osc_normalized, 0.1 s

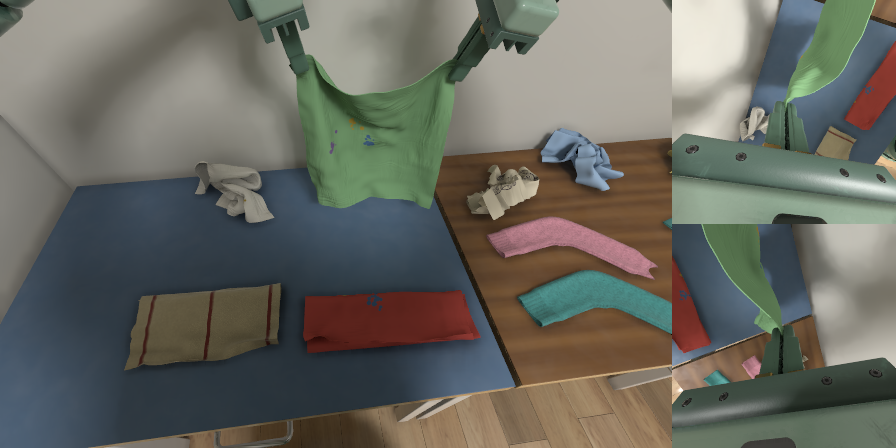R 598 -167 1093, 28 21 -93, 95 4 30, 2. L 579 49 1112, 30 -18 -94, -93 -26 -25, 2. Base. Head 0 52. Camera 172 0 1292, 62 0 -79, 0 -100 0

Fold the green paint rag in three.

[0.007, -0.008, 0.018, -0.023, -0.004, 0.018, 0.93, 0.004, 0.006, -0.013, 0.032, -0.014, -0.065, 0.93, 0.000, 0.000, 0.000, 0.000, 0.000]
